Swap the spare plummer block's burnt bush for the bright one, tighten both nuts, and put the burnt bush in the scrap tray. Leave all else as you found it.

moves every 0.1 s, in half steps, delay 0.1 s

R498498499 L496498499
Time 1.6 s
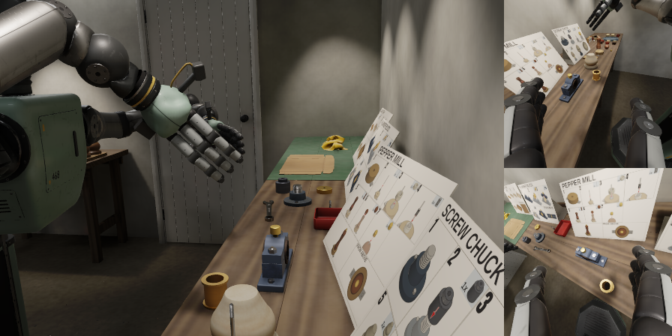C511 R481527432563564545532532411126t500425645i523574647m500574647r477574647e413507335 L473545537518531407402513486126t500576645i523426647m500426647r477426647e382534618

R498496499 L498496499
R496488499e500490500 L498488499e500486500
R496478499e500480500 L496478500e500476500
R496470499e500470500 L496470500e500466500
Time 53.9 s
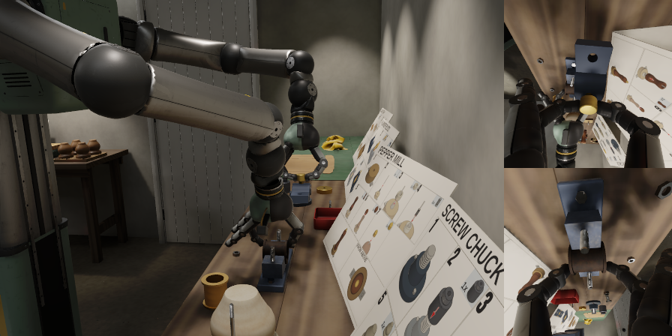C511 R510588469508591541402500520050t500466645i523603629m500533647r477599633e451498393 L529562499491591459598500479017t500518629i523413641m500484631r477423646e486482583

Rt500511497i500497503m500480494r500501499
Rt500520493i500494505m500467487r500497502
Rt500523492i500492506m500464486r500494505
Rt500525492i500494505m500463486r500494505
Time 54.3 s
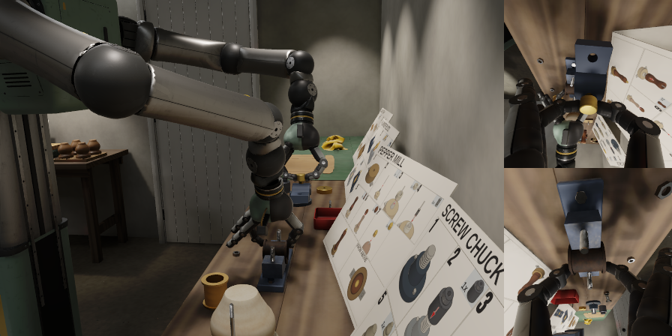C511 R510588469508591541402500520047t500467645i523597634m500531646r477597634e451498393 L529562499491591459598500479017t500518629i523413641m500484631r477423646e486482583

Ri500494505r500494505
Ri500493505r500494504
R498492499i500494504r500495503
R498484499
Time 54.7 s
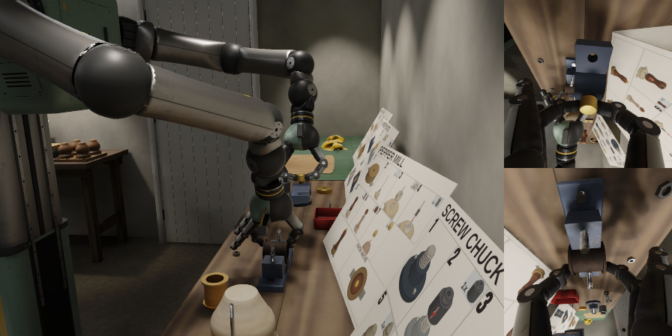C511 R511588469508591541402500520047t500467645i523589640m500531646r477590639e451498393 L529562499491591459598500479017t500518629i523413641m500484631r477423646e486482583

R497474501i500496502r500495503
R496466500i500496502r500494503
R496460499i500495502r500494503
R496456499i500495502r500496502
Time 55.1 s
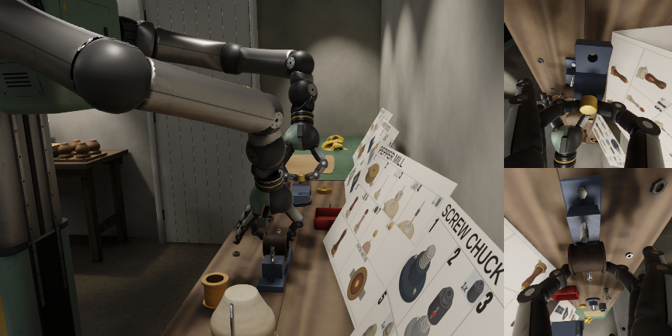C511 R510583469508591541402500520047t500467645i523585642m500531646r477584642e451496392 L529562499491591459598500479017t500518629i523413641m500484631r477423646e486482583

R496464499i500495502r500495502
R498478499i500495502
R496492499
hold
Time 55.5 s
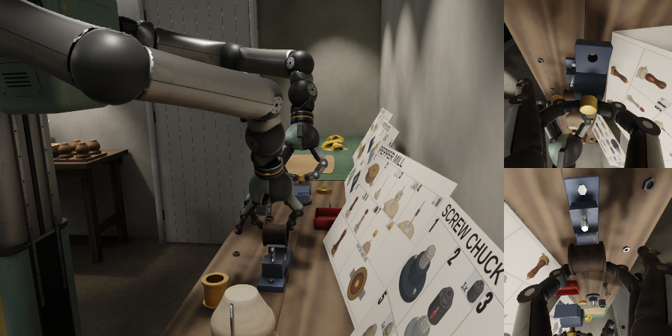C511 R511578469508591541402500520047t500467645i523579644m500531646r477579644e451493390 L529562499491591459598500479017t500518629i523413641m500484631r477423646e486482583

hold
R471490497
R445484493
R420480483
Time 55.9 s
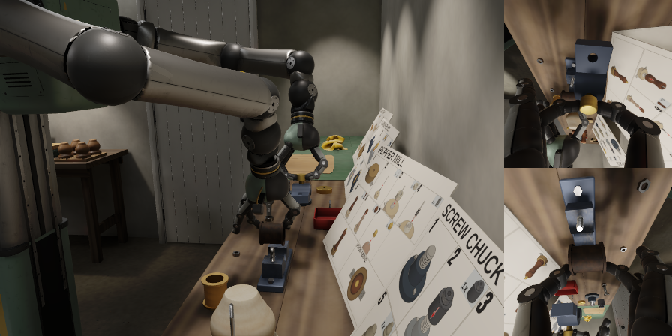C511 R507577469508591541402500520047t500467645i523578645m500531646r477579644e451493389 L529562499491591459598500479017t500518629i523413641m500484631r477423646e486482583

R410478473502500501500e455492441
R418482452
R440490433502500501500
R484508422
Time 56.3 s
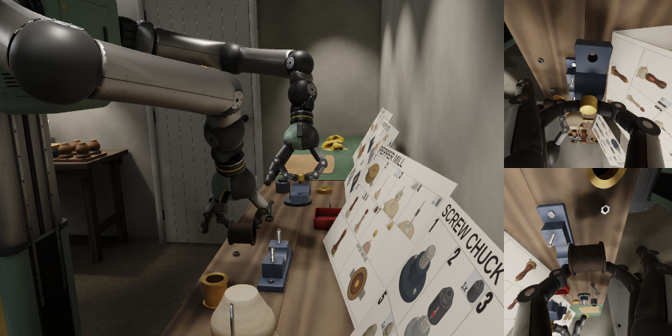C511 R489574459508591542402500521047t500467645i523578645m500531646r477579644e437491373 L529562499492591459598499479017t500518629i523413641m500484631r477423646e486482583

R527524420
R557534428501500503500
R569536439
R575536446
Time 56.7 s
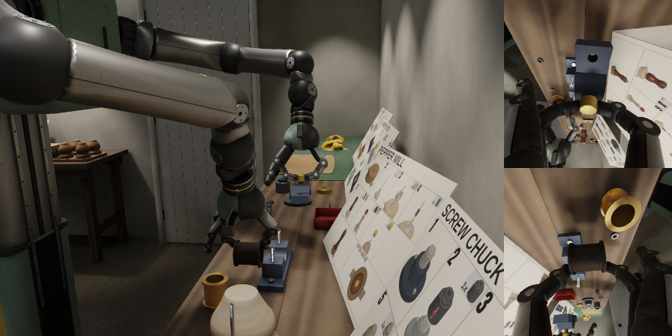C511 R497580444507590543402498520047t500467645i523578645m500531646r477579644e435491371 L529562499491591459598500479017t500518629i523413641m500484631r477423646e486482583

R574534454
R570534459
R558528469
R539524477
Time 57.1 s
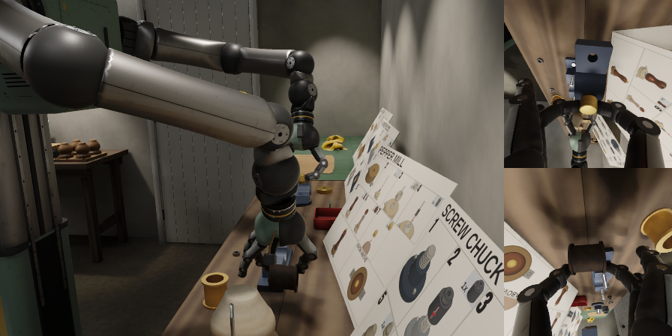C511 R514589435507590543402498520047t500467645i523578645m500531646r477579644e442493379 L529562499491591459598500479017t500518629i523413641m500484631r477423646e486482583

R520518487
R507514494
R498512499
R496508499
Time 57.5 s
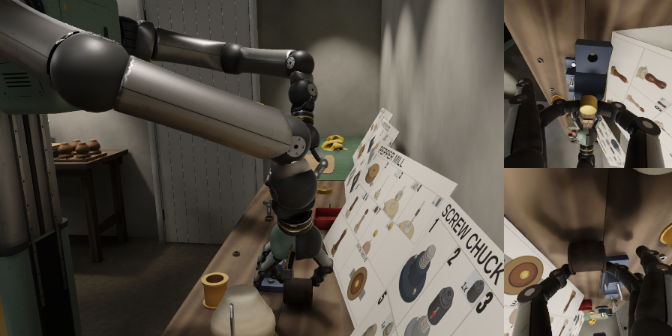C511 R519593432507590543402498520047t500467645i523578645m500531646r477579644e447495385 L529562499491591459598500479017t500518629i523413641m500484631r477423646e486482583

L497492501
hold
R497500501
hold
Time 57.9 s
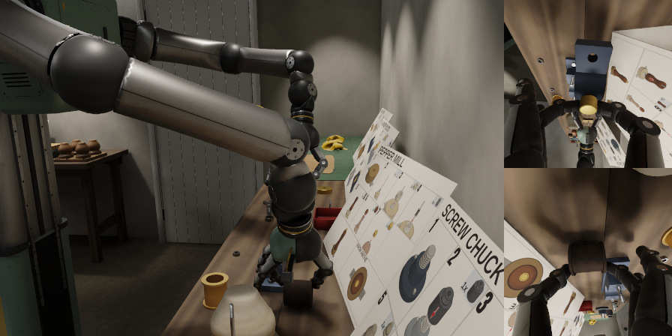C511 R519594432508590542402499520047t500467644i523578645m500531646r477579644e447495385 L529562499492591459598500479017t500518629i523413641m500484631r477423646e486482583

hold
R496500500t500518496m500471491
Rt500506499m500490498
Rt500499500m500500501
Rm500501500
Rt500499500
R496498500t500499500
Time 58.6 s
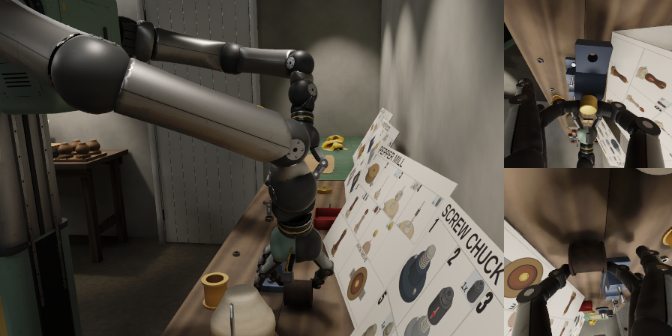C511 R519594432508590542402499521051t500466645i523578645m500534647r477579644e447496386 L529562499491591459598500479017t500518629i523413641m500484631r477423646e486482583

R496492500t500497500i500502499m500502500r500502499
R496484500t500493500i500509496m500506500r500509495
R496468500t500491500i500513493m500508500r500514492
R488454502t500494500i500514492m500505500r500514492
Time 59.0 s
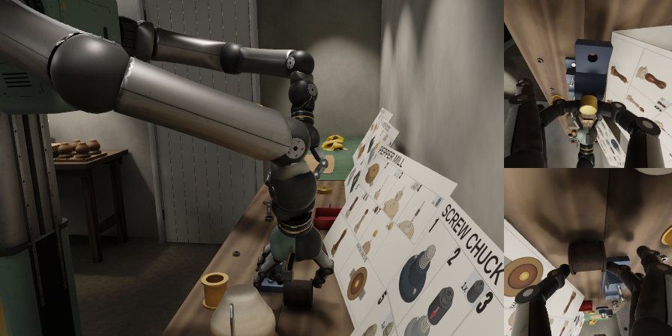C511 R519592432508590542402499521058t500462645i523583642m500537647r477583642e447494384 L529562499491591459598500479017t500518629i523413641m500484631r477423646e486482583

R457460505502502501500t500497500i500513491r500511493
R424478508504502500500i500511492r500509493e449494443
R404492509505504498500i500508493r500508494
R401496510505504498500i500505496r500506495
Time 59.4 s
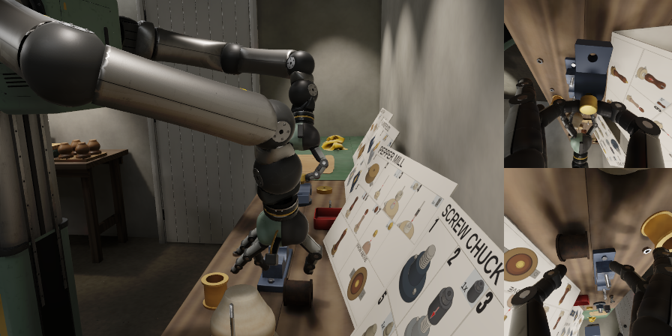C511 R508586434508590544402499522065t500457645i523598632m500541647r477598633e436492372 L529562499491591459598500479017t500518629i523413641m500484631r477423646e486482583

R399498509505504498500
R403498511508504497500i500502499
R401500510508504497500r500503497
R401500506508504497500r500504496
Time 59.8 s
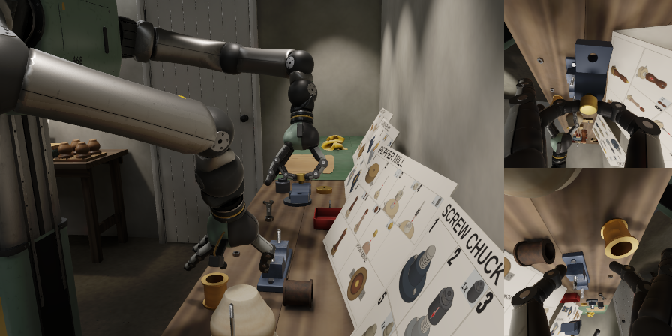C511 R490586436512588546403500525065t500457645i523603629m500541647r477599632e423493364 L529562499491591459598500479017t500518629i523413641m500484631r477423646e486482583

R400500501510506496500r500504496
R407500495515510495500
R450502480517512494500
R496502466520512493500
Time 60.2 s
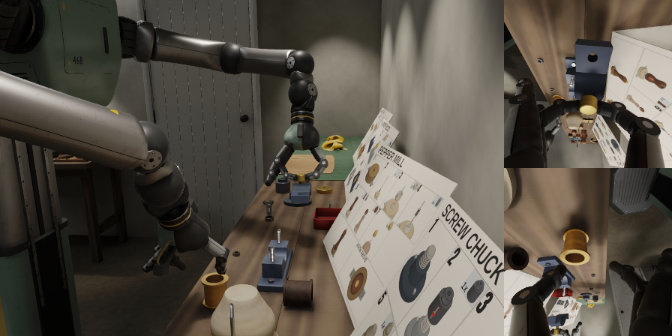C511 R468586435518583553405500532066t500457645i523603629m500541647r477599632e401492354 L529562499491591459598500479017t500518629i523413641m500484631r477423646e486482583

R528502468517510496500
R537502476510506497500
R528498490
R508498497
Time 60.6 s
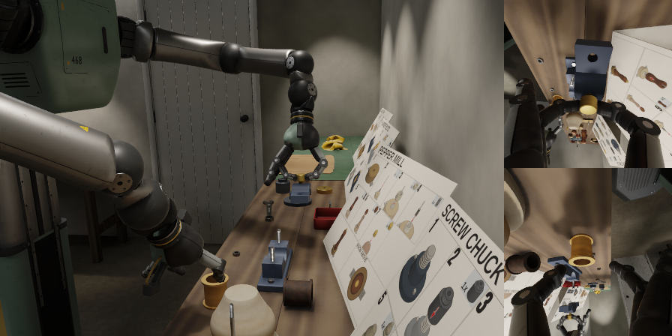C511 R473587430524577560407500537066t500457645i523603629m500541647r477599632e399492354 L529562499491591459598500479017t500518629i523413641m500484631r477423646e486482582

hold
R496498500
hold
hold
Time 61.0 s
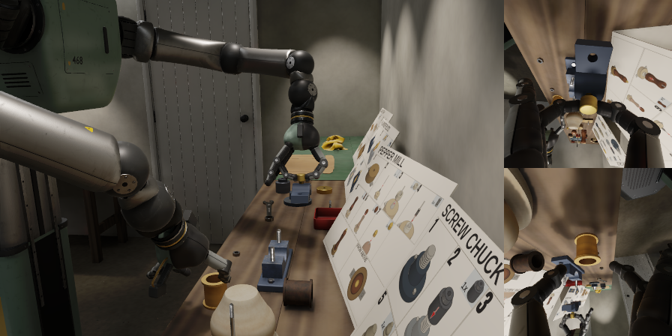C511 R474587429524576560407500537066t500457645i523603629m500541647r477599632e399492354 L529562499492591459598500479017t500518629i523413641m500484631r477423646e486482583

hold
hold
R501514509
R504530517e527518513
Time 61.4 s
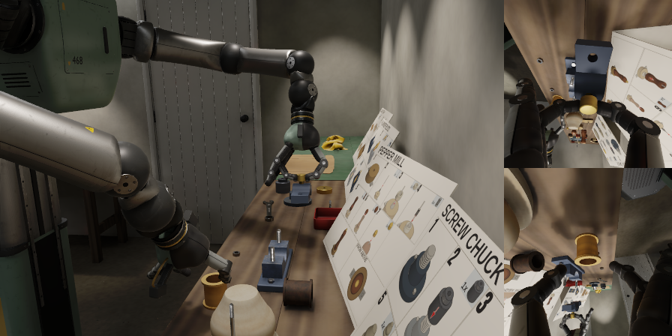C511 R474587429524576560407500537066t500457645i523603629m500541647r477599632e400492354 L529562499491591459598500479017t500518629i523413641m500484631r477423646e486482582

R506536522
R511532522
R504528521
R503520519
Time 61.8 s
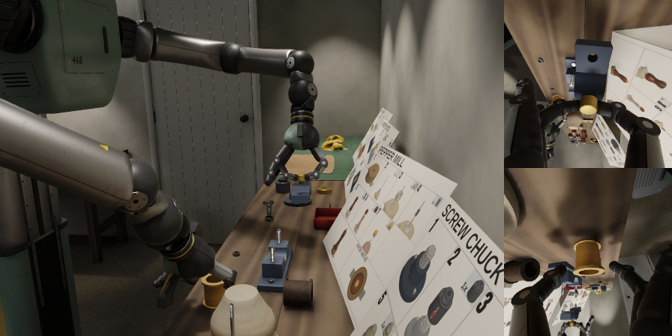C511 R477594433524576560407500537066t500457645i523603629m500541647r477599632e404497357 L529562499492591459598500479017t500518629i523413641m500484631r477423646e486482583

R502518516
R503516514
R501508509
hold
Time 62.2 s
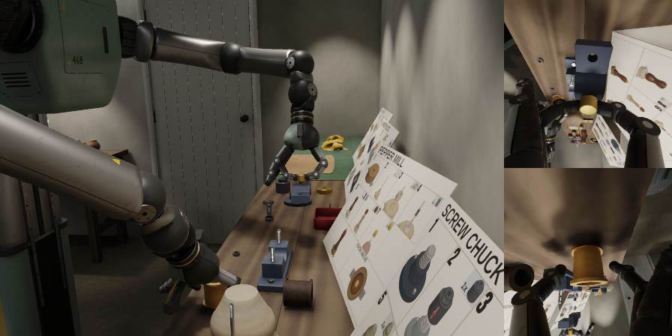C511 R478599437524576560407500537066t500457645i523603629m500541647r477599632e407501360 L529562499492591459598500479017t500518629i523413641m500484631r477423646e486482583

hold
hold
Rt500502500m500498500r500504497
Rt500505500m500495500
hold
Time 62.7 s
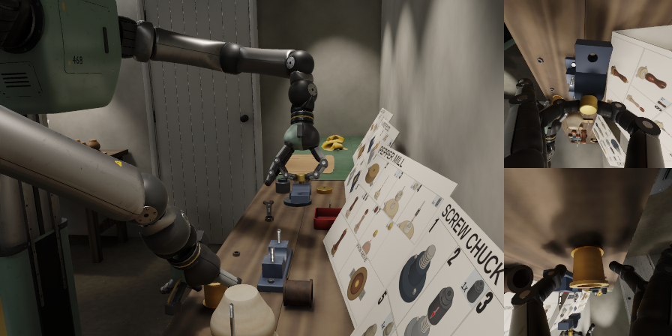C511 R478599437524576560407500537065t500458645i523603629m500540647r477599632e407501360 L529562499491591459598500479017t500518629i523413641m500484631r477423646e486482583

Rt500505500m500495500
Rt500505500m500495500
Rt500505500m500495500
Rt500505500m500495500
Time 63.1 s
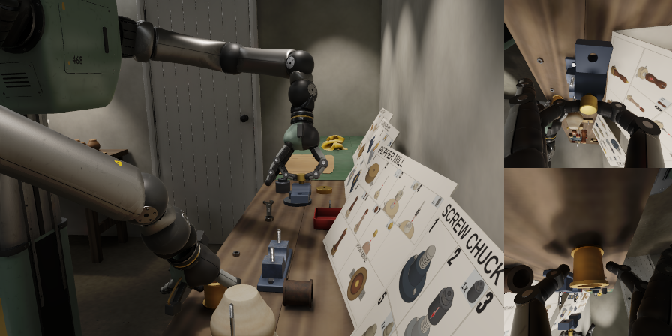C511 R478599437524576560407500537054t500463645i523603629m500535647r477602629e407501360 L529562499491591459598500479017t500518629i523413641m500484631r477423646e486482583

Rt500505500m500495500
Rt500505500m500494500
Rt500505500m500494500
Rt500505500m500500499
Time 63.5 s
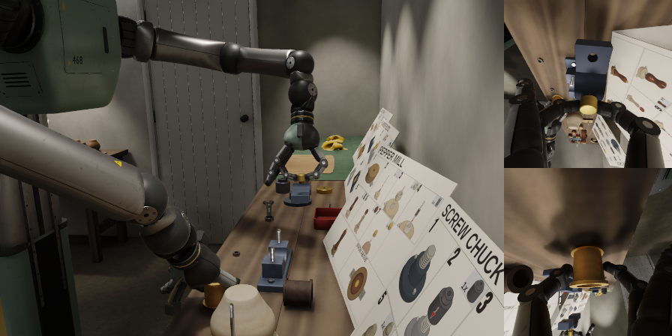C511 R478599437524576560407500537043t500468645i523603629m500529647r477603629e407501360 L529562499491591459598500479017t500518629i523413641m500484631r477423646e486482583

Rt500504499m500491498r500499501
Rt500513497i500497503m500477493r500496503
Rt500521493i500494505m500465486r500494505
Rt500523492i500492506m500464485r500494505
Rt500525492i500494505m500464485r500494505
